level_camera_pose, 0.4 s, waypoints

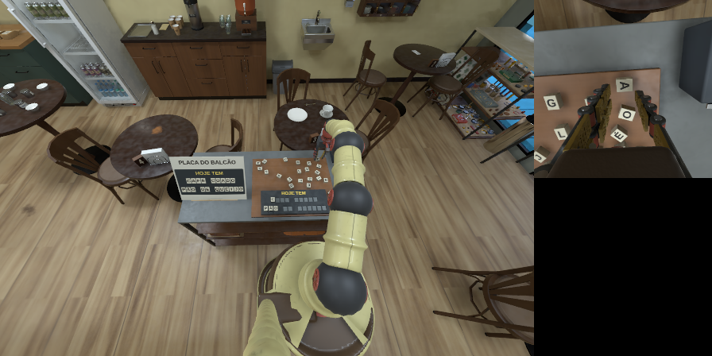R 361 998 757, -1 100 -1, 100 1 0, 39. Base. Head -2 59. Camera 1069, 0 86 50, 100 0 0
R590749439499600499600501500039 B500500500 E500500

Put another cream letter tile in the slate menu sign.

R591750441499600500600501502039 E499500
